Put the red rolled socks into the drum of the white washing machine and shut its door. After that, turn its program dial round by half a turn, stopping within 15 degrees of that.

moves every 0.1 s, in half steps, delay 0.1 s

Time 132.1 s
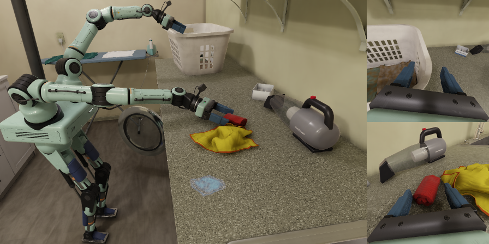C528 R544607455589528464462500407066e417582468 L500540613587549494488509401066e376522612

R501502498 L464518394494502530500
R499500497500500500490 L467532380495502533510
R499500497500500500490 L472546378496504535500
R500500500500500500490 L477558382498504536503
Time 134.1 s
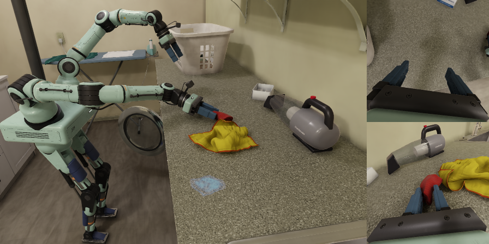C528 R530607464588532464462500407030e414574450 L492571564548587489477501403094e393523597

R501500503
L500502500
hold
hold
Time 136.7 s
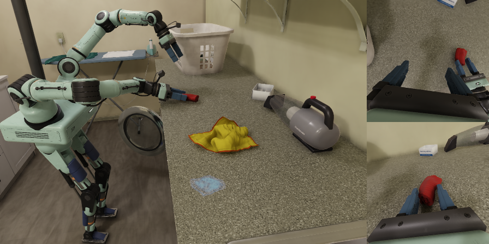C528 R499607518594532511512500401052e412570446 L492572564548587489477501403094e393524597

R500500500500500500497
hold
hold
hold
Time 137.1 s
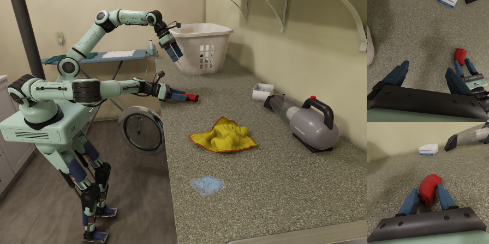C528 R499607518594532511512500401050e412570446 L492571564548587489477501403094e393524597

R500500500499500502526
hold
hold
hold
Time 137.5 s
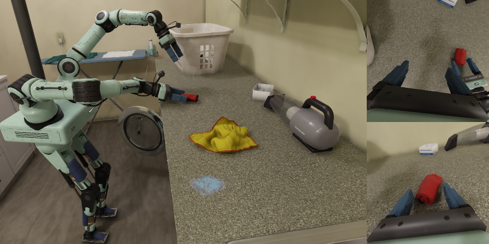C528 R499607518594533511512499401076e412569446 L492571564548587489477501403094e393524597

R498496499
R486484498
R468466493
R446444484
R438432466501502503500
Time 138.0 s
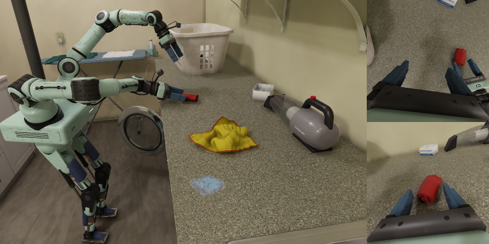C528 R495604518594533511512500401076e410565444 L492572564548587489477501403094e393524597

R457438432501506509500
R483456400501508513500
R506470375499510517500e440450430
R516478368499510517500
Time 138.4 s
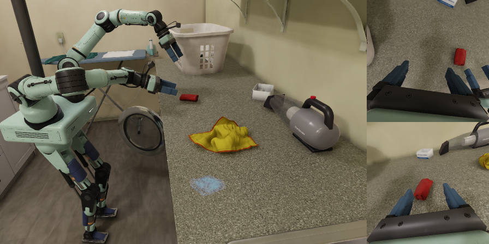C528 R488594508593537509509500400076e404556436 L492571564548587489477501403094e393524597

R518478367499510517500
R519480369499510517500 L500502496
R518480369499510519500 L501508483499498502500
R519478369499512519500e451460473 L505514463498496504500
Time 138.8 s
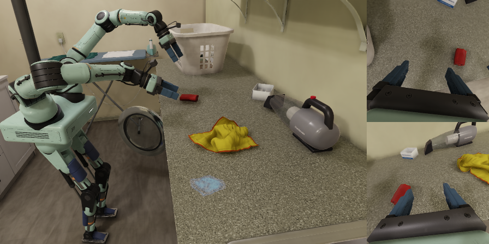C528 R491590484589546503503501400076e393548425 L492572564548587489477501403094e393523597

R522482368499512517500 L509524437496492505500
R528486369500510515495 L512532414495490507500
R536496370499510513500 L513540400493490506500
R546502374500508511494 L515542391493490506500
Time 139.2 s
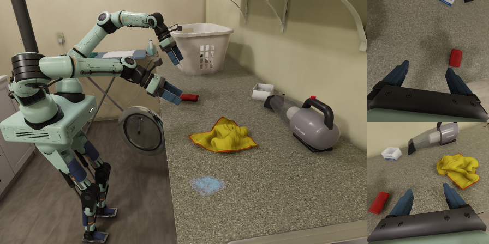C528 R495587461583556497496500400071e385542421 L493575555546588489480498402094e398525592

R554512380501508509500e515534495 L515542390493488506500
R561518384500508506494e529550499 L515542390492488508500
R563524390500508506500e539560505 L514542393494488508500
R563520396500506504500 L512538403495490507500
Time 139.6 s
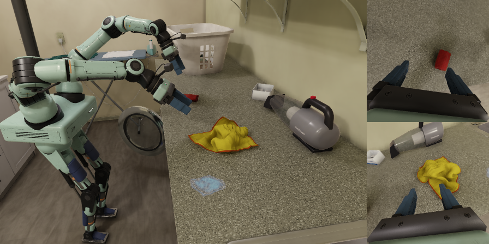C528 R506589436579561493491500400059e388549420 L496584533543590488489493401094e408533578

R552516416500504504500 L509530420496492505500
R539514436499504502500 L507524442497492503500
R521508465 L505512467497496501500
R509502484498502499497 L501506487
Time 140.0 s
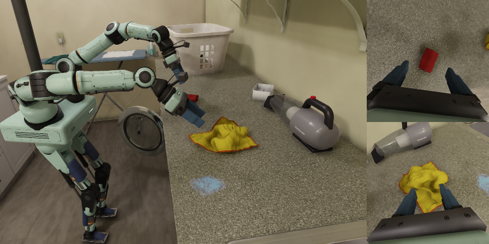C528 R514592423577563491488501401059e394556423 L497589520540591488494490401094e412537570

hold
hold
L500500500
hold
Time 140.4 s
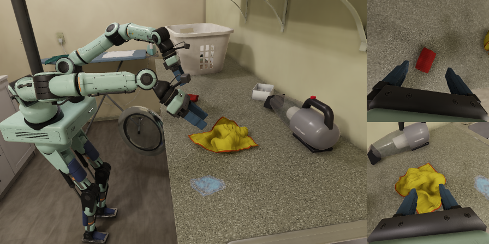C528 R515592421577563490487500401056e395557423 L498590518541591488494490401094e412537568

hold
R506516500 L499504502502506501500
R514532504 L499510502504512500500
R526554506 L500520504510520498500
R529560508 L500530504512526496500
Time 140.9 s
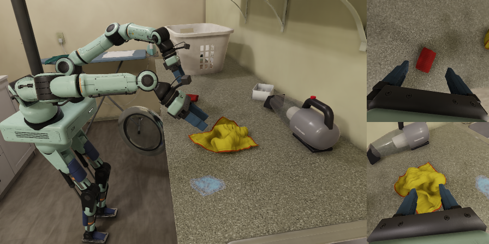C528 R516596421577563490487500401056e397560425 L497591518540591488490491401094e413538569

R527558507 L510550502512528496500
R520550504 L520568498512524498500
R514542502 L526576494507514499500
R511536500500500500460 L527568492
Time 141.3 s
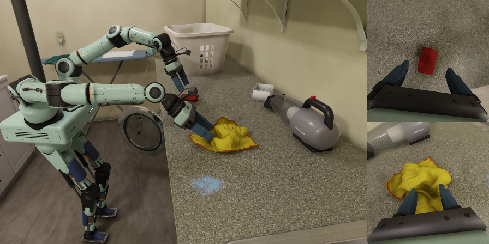C528 R521605422577563490488500401056e401566428 L500600518540591488474499403094e416544568

R505522498500500500460 L524556495
R502510501500500500490 L519544495501500498460
R500500500500500500492 L512528496501500498460
R501500503500500500490 L507512499500500500460
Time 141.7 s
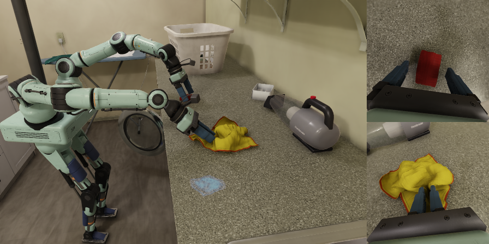C528 R522609422577563490487500401032e402568429 L504610517540591489473500404068e418549565

R512498514500500500490 L503504499500500500490
R525500530500500500494 L502504501500500500490
R534498544500500500493 L502504501500500500490
R537500548500500500495 L502502501500500500490
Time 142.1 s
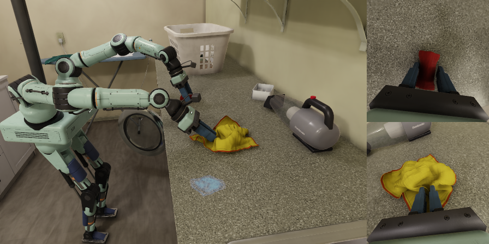C528 R524609424577563490488500401003e404569431 L504611517540591489473500404037e418550565

R535498545 L498484499500500500490
R533500540500500500535 L490462498500500500490
R522498526 L471434501500498500490
L449422503500496500490
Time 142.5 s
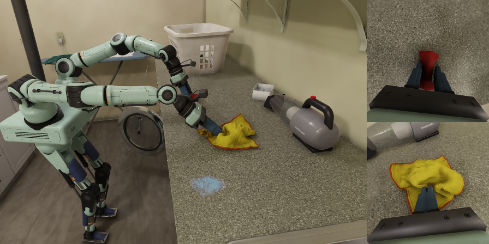C528 R531609433577563491488500401032e411572444 L503607517540591489473500404028e417547566

L418436509500492500490
R498496499500500500505 L391468513500488500490
R491480501 L377496520499486502490
R482456501500500500508 L372506523499484502490
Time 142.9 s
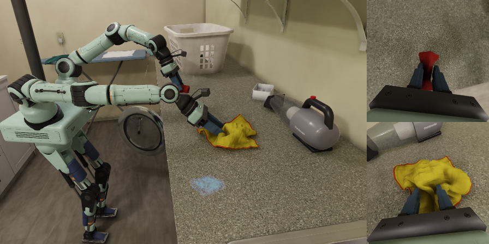C528 R531609434577563490488500401042e411572444 L491597518541591490477500403026e411535573

R463428500 L371510524499486502490
R444412499499500502507 L370510522500486500500
R417422492500500506500 L371512524502484501500e433440526
R393448486502498512506 L376516529501484503500
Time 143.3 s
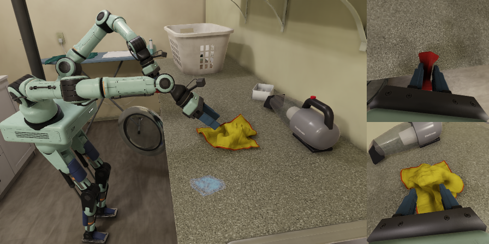C528 R524596434577563490487500401057e403558432 L465599523542590494487500401025e395518581

R376478481503498514500e403430415 L390528546501484503500
R368494480502496516506e398438423 L409544564499484502500
R366500479501496518500e396442437 L435558584500482500500
R364500478501496518506e397442451 L459562589500484500500
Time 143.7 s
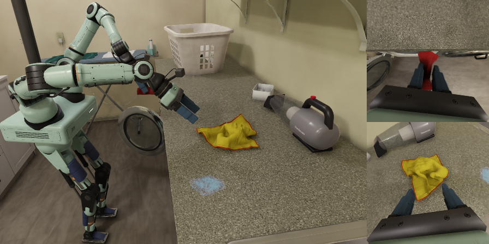C528 R502591430572569491489499401069e385546418 L447604532542591499497500400025e385512586

R367502477503496519500 L479554578499488502500
R367502477504496517505 L487542557499492502500
R367500477504496517500 L493522532
R367500477502496516506
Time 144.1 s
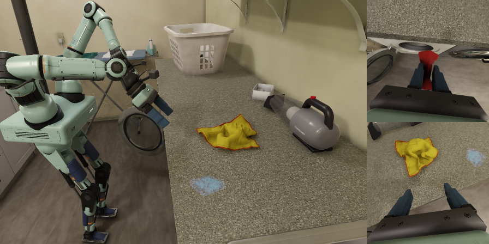C528 R481591427565575493491499400080e371538414 L442613544542591501504499400025e382511589

R367500477501496518500e394454495
R367500477501496518505e393464497
R370500479502496516500e395474498 L500500500
R377500479502498516503e399484499
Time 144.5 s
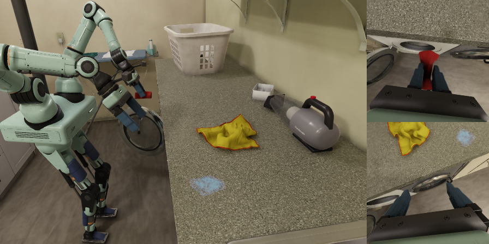C528 R454591422556582495493499400091e346528412 L442614545542591502505499400025e382512589

R399498482502498512500e416492500
R424498486502498510500
R458496491502498505500
hold
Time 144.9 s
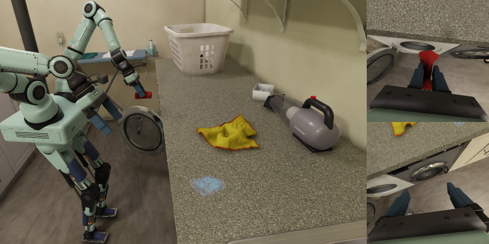C528 R437591419551586497494500400094e334527412 L442614545542591502505500400025e383511589

R498500499
hold
R500500500
L500500500
R498506499 L498504499e496506498
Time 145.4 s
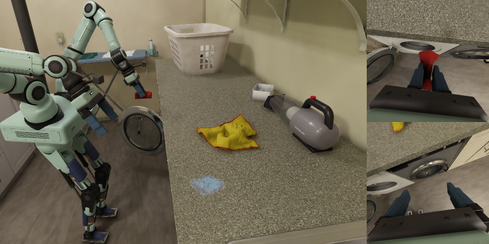C528 R436591419550587497494500400094e333527412 L442614545542591502505500400025e383511589

R496514500e498514499 L496514500e493514495
R494526500499500502500e497526497 L493524501e488524493
R494532500e497538497 L493532501e483536493
R496540500e498548499 L496540500500500500500e481550494
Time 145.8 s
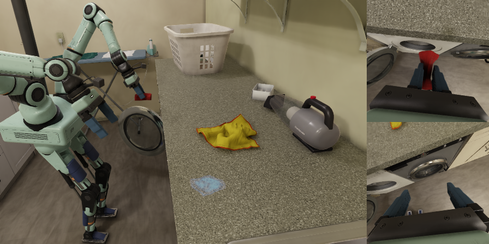C528 R435595419549587497494500400094e333531412 L441618546541591502505500400025e381515588

R500548500e498556499 L500550500e481560494
R502556501e500562500 L503556499e485564494
R503558499e501562498 L504556500e490564494
R504556500e501560498 L504554500e491562496
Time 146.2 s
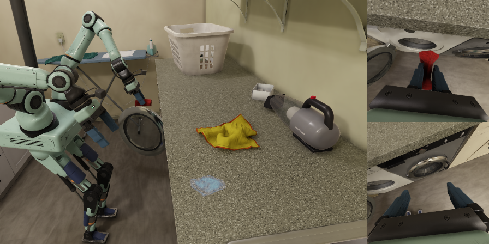C528 R434604419549587497494500400094e333539411 L441627546541591502505500400025e379523587

R504550500e500556500 L504550500e491558496
R504546502e499554502 L502548501e490556498
R500546500e499552502 L502546501e491554496
R502548501e500552500 L503548499e493554497
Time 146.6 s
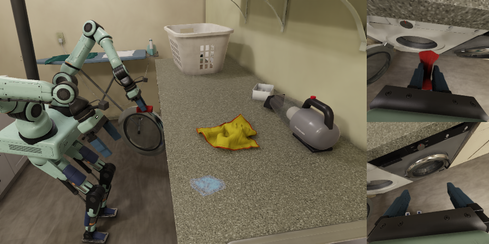C528 R435614419549587497494500400094e333552411 L441637546541591502505500400025e377536587

R503546499e500552500 L503546499e494552498
R503548499e500552500 L503548499e497552497
R500548500e498550499 L502546501e496550498
R500550500e500550500 L502550501e499550497
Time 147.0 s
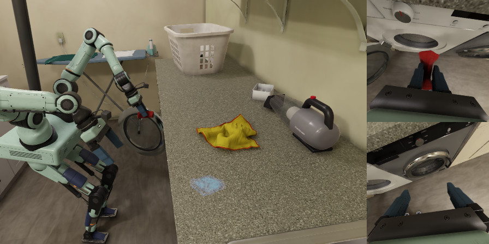C528 R435623419549587497494500400094e333561411 L442646545541591502505500400025e376546586

R502550501e500550500 L500550500e499548497
R503548499e500550500 L500550500e499548497
R503552499e501550498 L500550500e499550497
R501550498e498550499 L502550501e501550498
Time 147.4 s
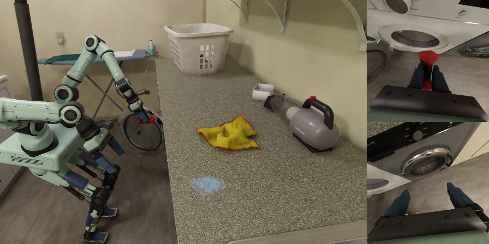C528 R436632419549587497494500400094e333570411 L442655546541591502505500400025e376554586

R500550500e498550499 L503548499e501550498
R500550500e498550499 L503550499e501550498
R500550500e500552500 L500550500e499550497
R502552501e501554498 L500552500e499550497
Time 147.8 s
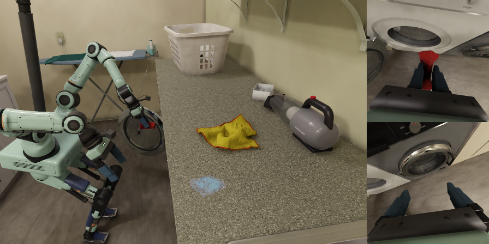C528 R436641419549587497494500400094e333579411 L442664545541591502505500400025e376563586

R502552501e501554498 L500552500e501550498
R502552501e501554498 L500552500e501550498
R500552500e499554497 L500550500e501550498
R500550500e499554497 L502548501e501550498
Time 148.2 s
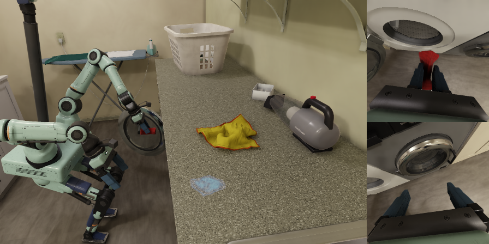C528 R436649419549587497494500400094e334586411 L442672545541591502505500400025e376570585

R500546500e499554497 L502546501e498548499
R503546499e499556497 L500546500e498548499
R502548501e499558497 L500548500e499548497
R500550500e499558497 L500550500e501548498
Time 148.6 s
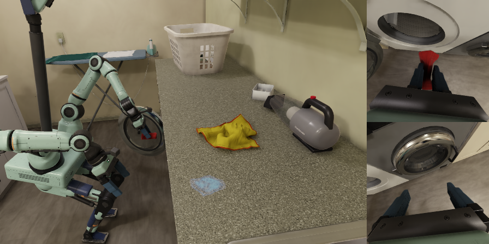C528 R436659419549587497494500400094e334599410 L442682545541591502505500400025e376581585

R500550500e498558495 L500550500e501548498
R500546500501500498500e498556495 L500546500501500498500e500544500
R500538500e496554494 L500538500e498540499
R498530499e496546494 L500530500e496532498
